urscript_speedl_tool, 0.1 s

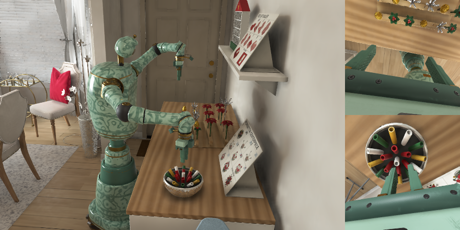R 74 701 1247, 1 100 2, 46 -2 89, 24. L 59 453 2008, 1 100 0, -9 0 -100, 110. Base. Camera 1691, 1 35 94, 100 -2 0

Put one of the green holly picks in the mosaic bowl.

speedl(in_tool([0.009, -0.005, 0.006, 0.00, 0.00, 0.00]), a=5) # right
rq_move(199) # right
speedl(in_tool([0.000, 0.000, 0.000, 0.00, 0.00, 0.00]), a=5) # left
rq_move(0) # left
set_base([0.000, 0.000, 0.00])
